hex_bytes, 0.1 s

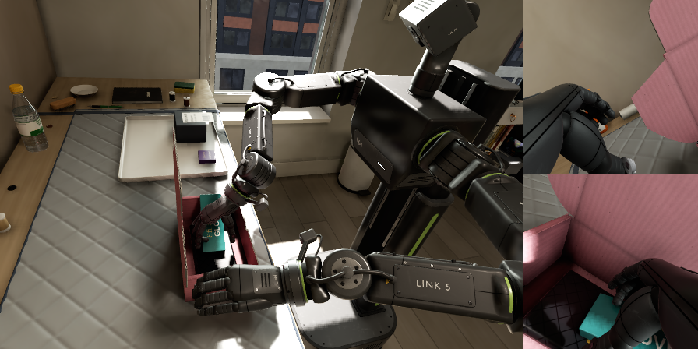R -39 592 495, 4 97 -22, -96 -2 -27, 61, tips 13 -5 104, 18 79 106, 5 58 99, -11 80 102, -23 79 90. L -12 454 277, -56 82 14, 82 52 24, 53, tips 12 -6 105, 18 -72 105, 3 -72 105, -10 -73 102, -23 -74 92. Base. Camera 644, 8 60 79, 99 -13 0

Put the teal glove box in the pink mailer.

8098037EF80080080007D8008008008018157F47F483D7F57FF8168017F28257EB800800800800800800567800800800800800800800800800800800800800800800800800800
